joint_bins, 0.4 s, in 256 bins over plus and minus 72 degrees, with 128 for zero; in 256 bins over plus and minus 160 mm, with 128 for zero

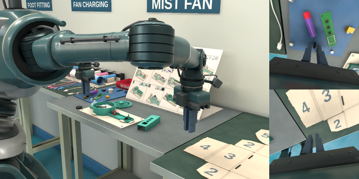R joints 106 64 -118 104 -86 76 -144, 439 -339 98, 0 0 -100, 3 -100 0, 10. L joints 103 78 -125 111 -95 68 44, 376 392 31, 0 0 -100, 18 -98 1, 17. Torso joints 371. Base. Camera -109 -980 452, 47 84 -27, 87 -49 0

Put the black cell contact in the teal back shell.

128 128 128 128 128 128 128 24 128 128 128 128 128 128 128 0 128 128 128 128
